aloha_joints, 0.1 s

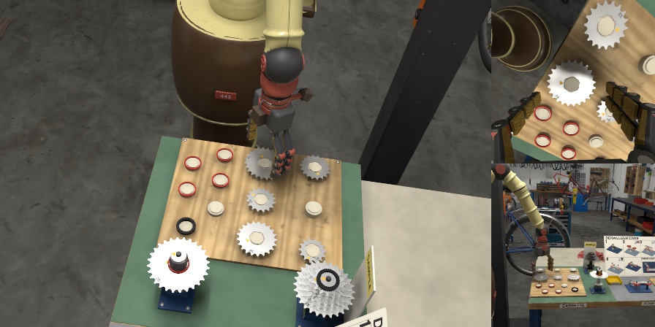R joints -15 10 36 105 0 28 69, 483 119 61, 1 0 -100, 81 58 1, 113. Torso joints 266. Base. Camera 1315 48 1023, -64 2 -77, -8 99 10
[-0.255, 0.173, 0.634, 1.836, 0.001, 0.489, 1.205, 0.86, 0.266, 0.000, 0.000, 0.000]

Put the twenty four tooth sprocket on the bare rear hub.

[-0.267, 0.182, 0.652, 1.844, -0.002, 0.455, 1.272, 0.86, 0.266, 0.000, 0.000, 0.000]
